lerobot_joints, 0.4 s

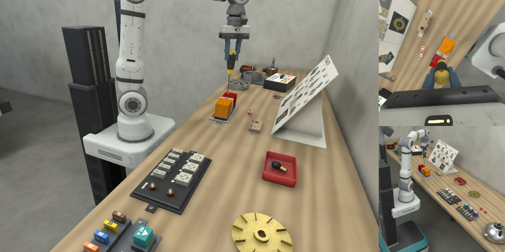R joints -36 0 97 0 83 89, 393 238 257, 0 0 -100, -81 -59 0, 31. Torso joints 368. Base. Camera 609 -700 423, -34 82 -46, 91 40 3
{"j1.pos": -35.6, "j2.pos": -0.1, "j3.pos": 97.1, "j4.pos": 0.0, "j5.pos": 82.8, "j6.pos": 89.3, "grip.pos": 28, "t1.pos": 367.8, "forward.pos": 0.0, "left.pos": 0.0, "turn_left.pos": 0.0}

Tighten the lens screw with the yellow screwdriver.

{"j1.pos": -35.8, "j2.pos": -0.3, "j3.pos": 96.6, "j4.pos": -0.2, "j5.pos": 83.3, "j6.pos": 105.2, "grip.pos": 0, "t1.pos": 367.5, "forward.pos": 0.1, "left.pos": 0.0, "turn_left.pos": 0.0}
